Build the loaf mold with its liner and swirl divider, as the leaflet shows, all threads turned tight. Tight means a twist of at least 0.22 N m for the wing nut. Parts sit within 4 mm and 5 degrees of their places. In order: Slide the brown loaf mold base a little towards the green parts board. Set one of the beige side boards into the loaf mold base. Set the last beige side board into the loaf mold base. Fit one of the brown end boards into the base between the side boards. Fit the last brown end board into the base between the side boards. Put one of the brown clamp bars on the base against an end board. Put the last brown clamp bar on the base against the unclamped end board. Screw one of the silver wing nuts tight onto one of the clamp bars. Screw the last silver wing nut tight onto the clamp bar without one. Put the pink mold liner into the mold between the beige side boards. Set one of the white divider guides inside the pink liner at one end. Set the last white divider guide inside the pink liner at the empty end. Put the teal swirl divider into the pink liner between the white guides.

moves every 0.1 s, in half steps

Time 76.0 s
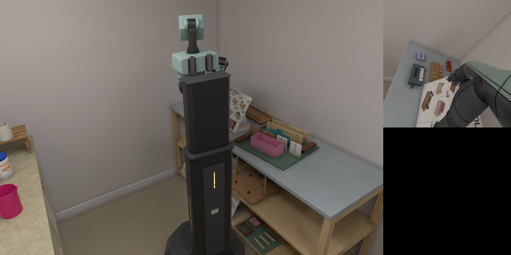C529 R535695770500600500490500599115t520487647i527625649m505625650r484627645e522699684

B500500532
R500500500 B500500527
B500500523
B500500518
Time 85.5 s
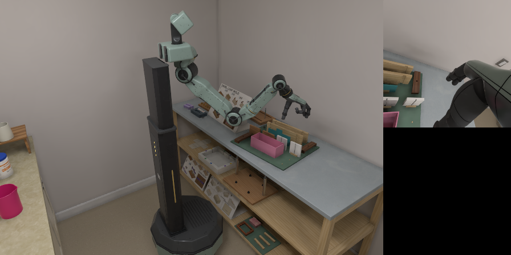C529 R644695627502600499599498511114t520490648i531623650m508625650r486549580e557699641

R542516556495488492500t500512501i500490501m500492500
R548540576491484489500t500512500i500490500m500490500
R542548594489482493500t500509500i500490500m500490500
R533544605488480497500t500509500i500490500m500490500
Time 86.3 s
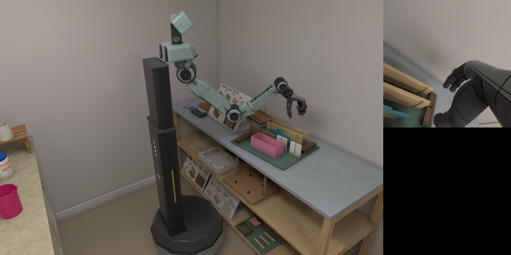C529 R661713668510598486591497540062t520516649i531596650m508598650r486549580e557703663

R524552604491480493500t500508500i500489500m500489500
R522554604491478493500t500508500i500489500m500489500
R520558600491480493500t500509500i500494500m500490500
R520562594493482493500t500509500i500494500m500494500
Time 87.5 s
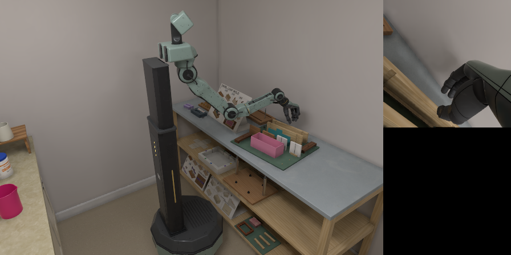C529 R668740700521595478580496560029t520532649i531580650m508580650r486549579e553707679

R494510503
R487522509
R485530511500498500500
R487534509
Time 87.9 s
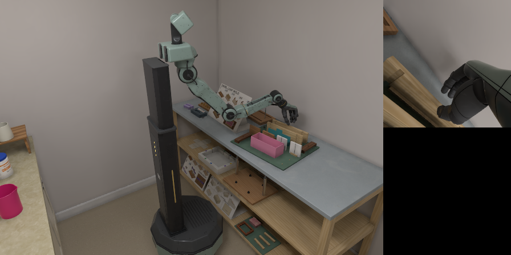C529 R666745702521595479579496561029t520532649i531580650m508580650r486549579e551709679

R494542503
R498546500
R500544500
R500536500
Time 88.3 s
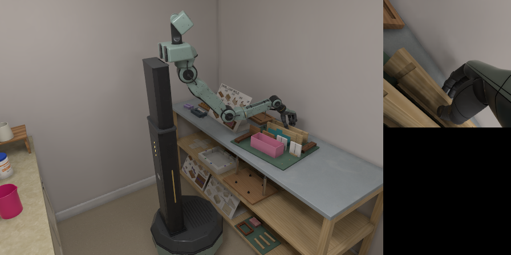C529 R665755703521595479579496561029t520532649i531580650m508581650r486549579e548711679

R500518500
hold
hold
hold
R500500500t500503500i500497500m500498500
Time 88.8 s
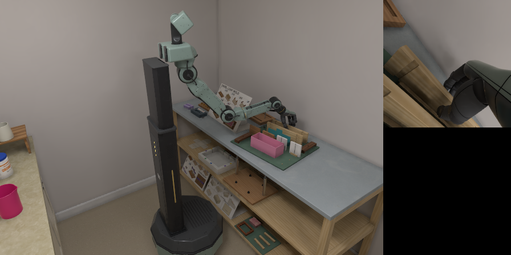C529 R665756702521595479579496561029t520532649i531580650m508580650r486549579e548711679

Rt500506500i500493500m500494500
hold
Rt500506500i500493500m500494500
Rt500506500i500493500m500494500
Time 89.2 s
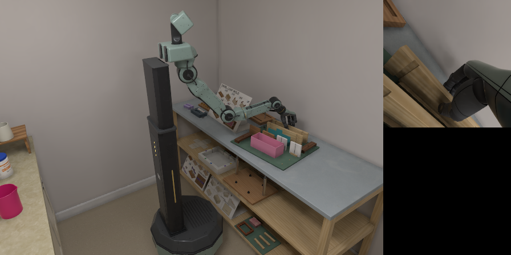C529 R665756703521595479579496561015t520539649i531572651m508573650r486549579e548711679

Rt500506500i500493500m500494500
Rt500501499i500498499m500494499
Rt500507498i499495498m500498499
Rt501515495i498492497m500496497r500500498
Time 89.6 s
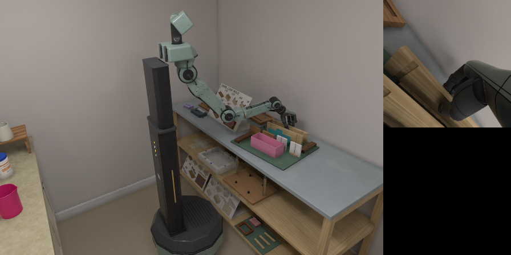C529 R665756703521595479579496561011t520539649i531569650m508570650r486549579e548711679

Rt502522493i498490496m500494496r500500496
Rt502522493i498488496m500492496
Rr500500497
R500496500r500500497
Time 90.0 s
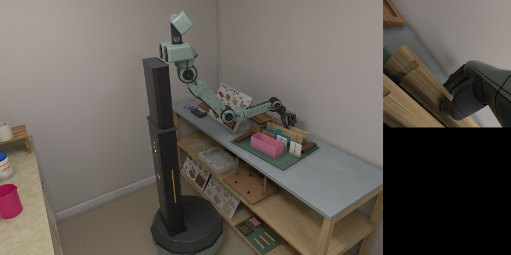C529 R665756702521595479579496561010t520541649i531570651m509570650r486549575e548711679

R500486500r500500497
R500472500r500501497
R500464500r500501497
R500464500
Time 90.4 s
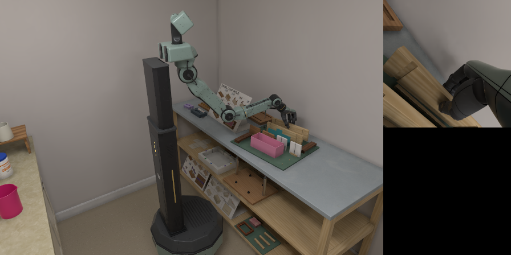C529 R665750702521595479579496561010t520541649i532569651m509570650r486550571e548711679

R498476500r500501497
hold
R500500500
Rr500501499
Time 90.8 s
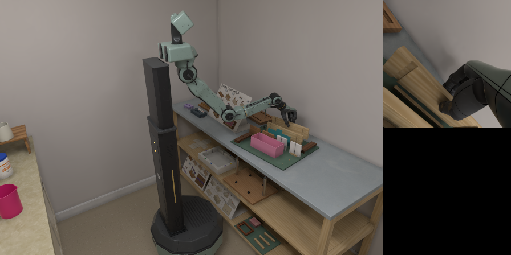C529 R665749702521595479579496561010t520541649i532569651m509570650r486551568e549711679

R500494500
R498474494
R499450484502498500500
R499432460504496502500
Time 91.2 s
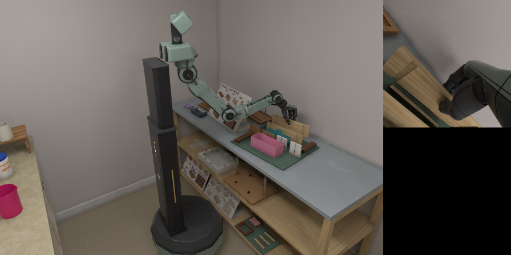C529 R665741700521596480579496562010t520541649i532569651m509570650r486551568e550710678

R497424436504494504500
R491432411502492502500
R485448394502490502500
R477468388502488502500
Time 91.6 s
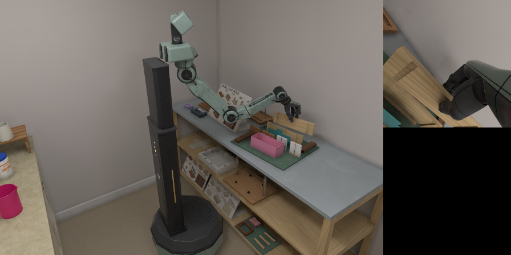C529 R663728680521596483574495567010t520541649i532569651m509570650r486551568e553708669

R473480385500486502500
R469492383498486502500
R469498383500486502500
R467502385500486502500
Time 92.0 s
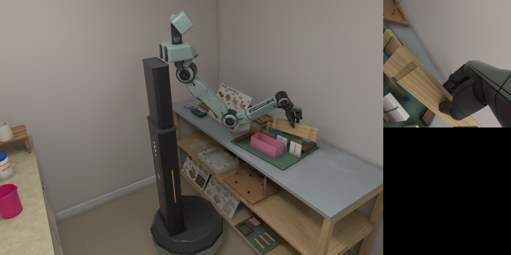C529 R656727655523596485566496575010t520541649i532569651m509570650r486551568e551709656

R467502383498486500500
R469508383498486500500t503521493
R469512385500486502500
R469516387500486502500
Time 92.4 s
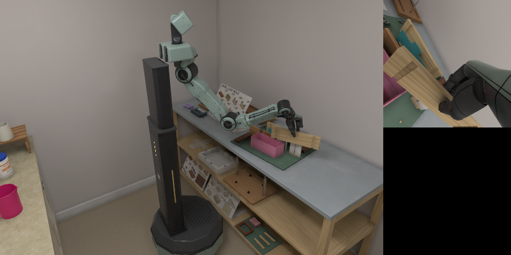C529 R649729629525596488558496582010t520541649i532569651m509570650r486551568e549707642

R471522389500488500500
R471530391498488500500
R469536391498486500500
R470546395498488500500
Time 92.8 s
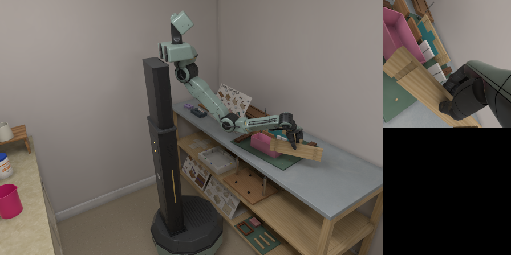C529 R642737605526596490549496587010t520541649i532569651m509570650r486551568e547702629

R474552404498490500500
R476560422498490500500
R483562444498494498500
R490552471
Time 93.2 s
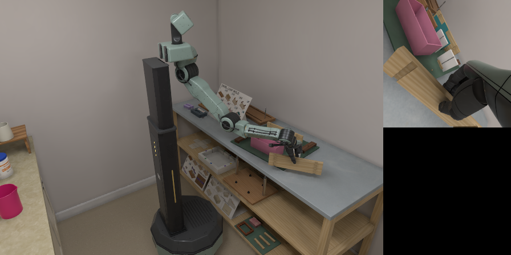C529 R638750589528596491543496590010t520541649i532569651m509570650r486551568e546697619

R497534492498500500500
R500514500
Rt504521493m499491496
hold
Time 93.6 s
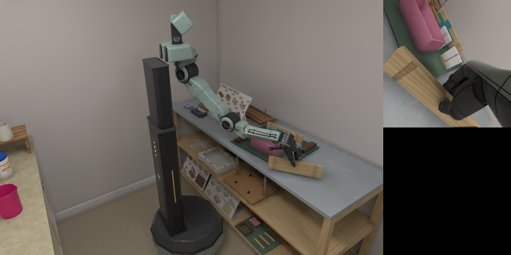C529 R638754589528596491543496590010t520541649i532569651m509570650r486551568e546696618

hold
R500510500
R500520502
R500518502
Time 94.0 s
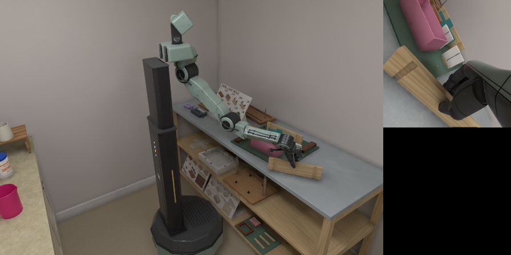C529 R638757589528596491543496590010t520541649i532569651m509570650r486551568e546696618

R500512500
R500510500
R498508500
hold
